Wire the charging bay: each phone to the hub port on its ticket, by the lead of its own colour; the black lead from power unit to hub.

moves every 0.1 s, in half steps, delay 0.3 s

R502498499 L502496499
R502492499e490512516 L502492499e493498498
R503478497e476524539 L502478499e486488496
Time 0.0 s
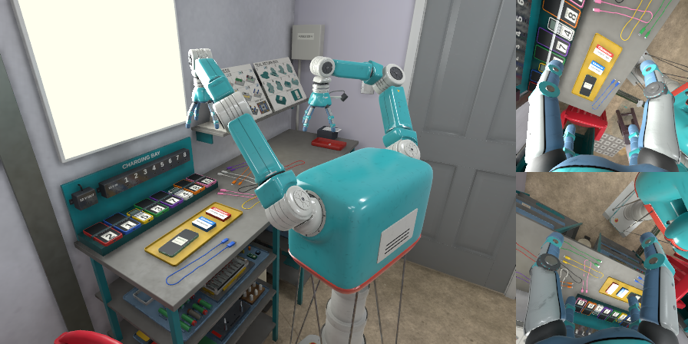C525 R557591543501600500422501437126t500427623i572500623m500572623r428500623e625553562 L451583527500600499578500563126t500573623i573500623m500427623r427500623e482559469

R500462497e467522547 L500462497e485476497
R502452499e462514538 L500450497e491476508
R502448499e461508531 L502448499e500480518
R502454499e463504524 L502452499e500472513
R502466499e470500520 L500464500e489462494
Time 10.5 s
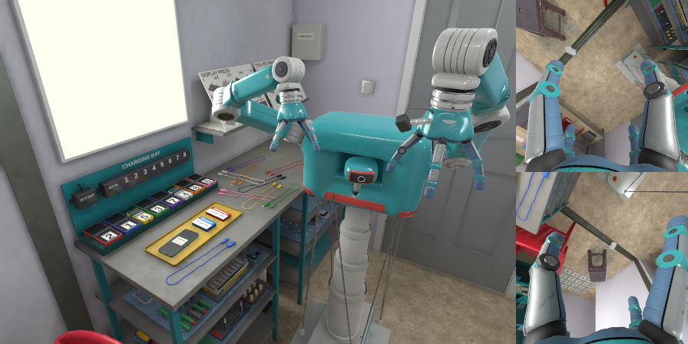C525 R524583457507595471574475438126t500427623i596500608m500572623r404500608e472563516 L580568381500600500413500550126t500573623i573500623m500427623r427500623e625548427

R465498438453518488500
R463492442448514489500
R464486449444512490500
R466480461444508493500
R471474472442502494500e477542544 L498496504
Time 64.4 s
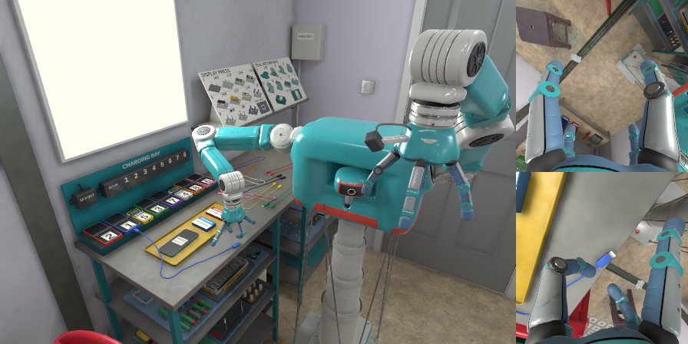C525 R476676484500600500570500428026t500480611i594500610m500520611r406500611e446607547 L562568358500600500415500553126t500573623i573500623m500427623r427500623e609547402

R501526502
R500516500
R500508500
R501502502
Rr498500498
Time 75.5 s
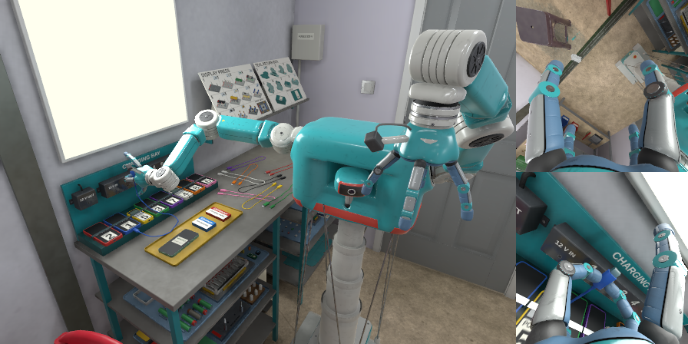C525 R373635528418518554555500583011t500490611i587500615m500515611r414500615e449593555 L562568358500600500415500553126t500573623i573500623m500427623r427500623e609547402

hold
R500498503
R489498509503500503500
R476500518504500505500
R467502523505500506500
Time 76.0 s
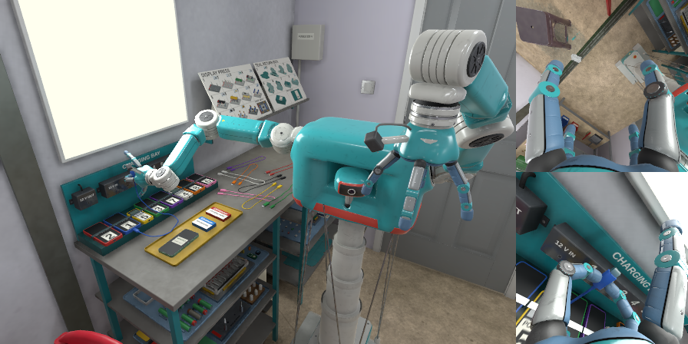C525 R373635528418518554555500583011t500490611i592500612m500515611r409500612e449593555 L562568358500600500415500553126t500573623i573500623m500427623r427500623e609547402

R466504524505498509500e495506488
R470502520506498510500e495500485
R475498517505500509500e497500487
R479498515502500506500e497502490
R482498516e499500496
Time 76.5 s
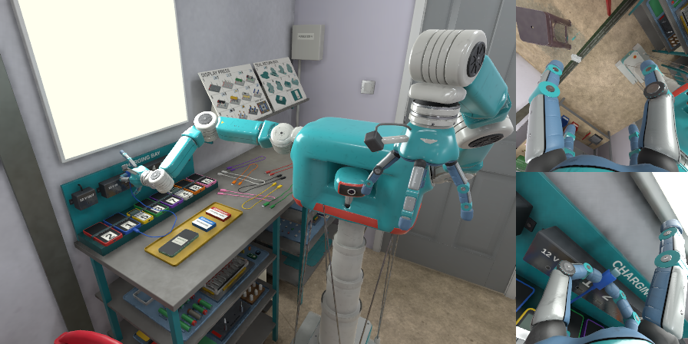C525 R366636533417510554555500584011t500490611i592500612m500515611r409500612e448594554 L562568358500600500415500553126t500573623i573500623m500427623r427500623e609547402

R485502513e498502494
R489506509
R494508505
R498508504
hold
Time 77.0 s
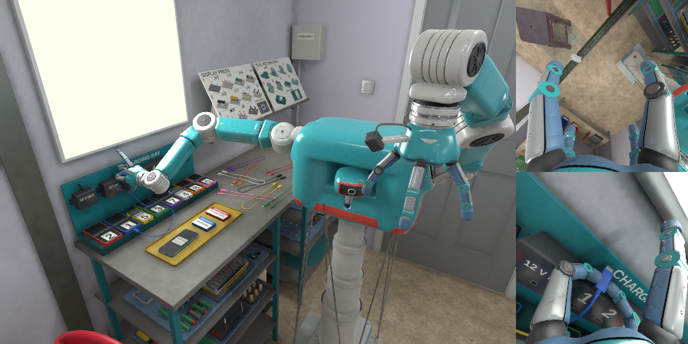C525 R361636536416506555555500584011t500490610i592500612m500515611r409500612e447594552 L562568358500600500415500553126t500573623i573500623m500427623r427500623e609547402

hold
Rt500501500i504500497m500497499r495500497
Rt500506496i501500500m500489493r498500499
Rt500511492i495500503m500482487r503500502
Rt500513489i495500504m500480484r505500504
R506500498t500513490i495500504r505500504
R512498492499500496500i494500504r506500504
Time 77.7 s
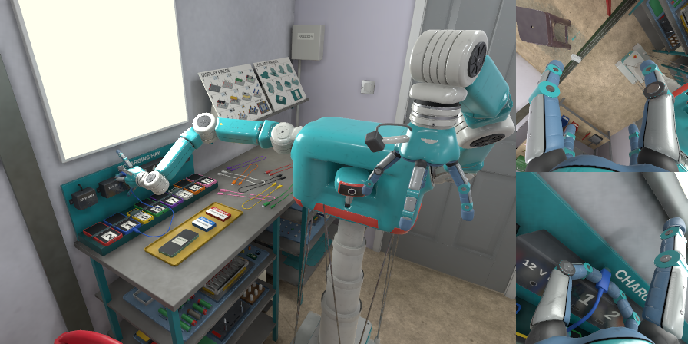C525 R360637536416506555555500584011t500490611i594500610m500515611r406500610e447595551 L562568358500600500415500553126t500573623i573500623m500427623r427500623e609547402

R525498483492500488500
R537502476487500482500i494500504r506500504
R542510475483500475500i494500503r506500503
R539520477481500469500i494500503r506500503
R525532483480500470500r506500503
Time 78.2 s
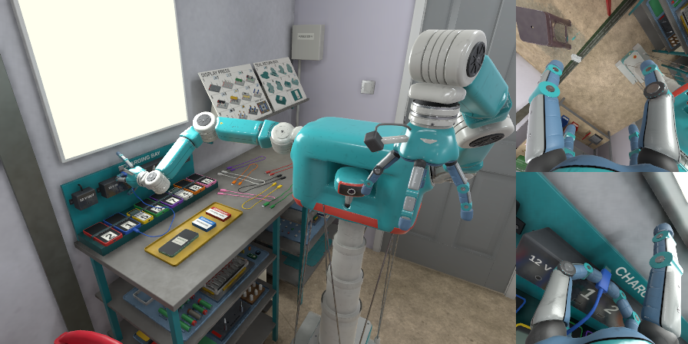C525 R363637534417511554555500584011t500490611i585500617m500515611r414500616e448594552 L562568358500600500415500553126t500573623i573500623m500427623r427500623e609547402

R515540490482500473500i495500502r504500502
R506536498487500482500
R501526502492500491500r503500502
R500512503
hold
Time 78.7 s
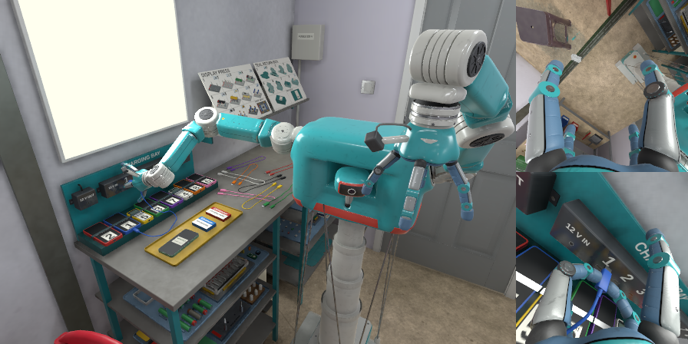C525 R371645529423541550554499584011t500490611i578500621m500515611r422500620e449590554 L562568358500600500415500553126t500573623i573500623m500427623r427500623e609547402

hold
hold
hold
R497500503503502503500
R490500503504502505500
R488500505503500503500
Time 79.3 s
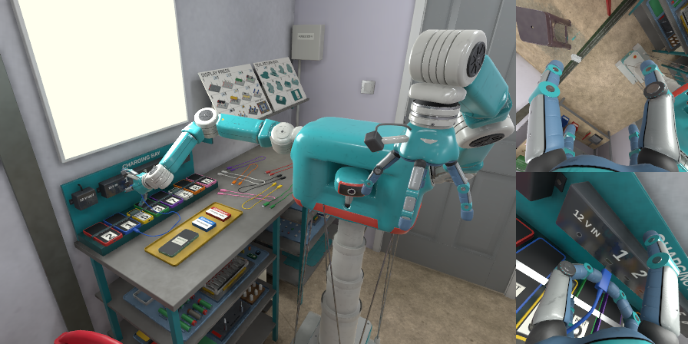C525 R371649529425545549554500584011t500490611i575500622m500515611r424500622e449591554 L562568358500600500415500553126t500573623i573500623m500427623r427500623e609547402

R491498508501500502500
R494498508
R492496507
R494496505
R494496505
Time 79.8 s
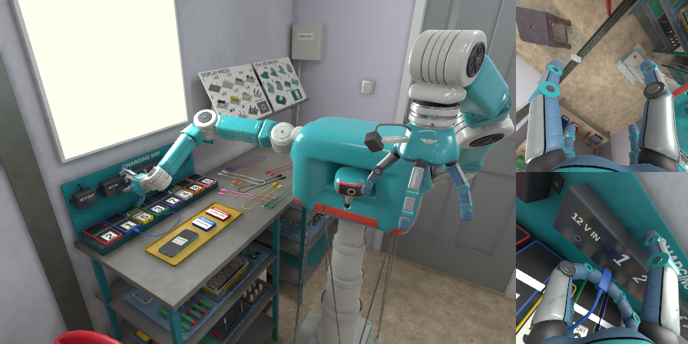C525 R369650530425543550555499583011t500490611i575500622m500515611r424500622e448592553 L562568358500600500415500553126t500573623i573500623m500427623r427500623e609547402

hold
hold
Rt500515487i501500500m500476480r499500499
Rt500522478m500469466
Rt500523474m500467461
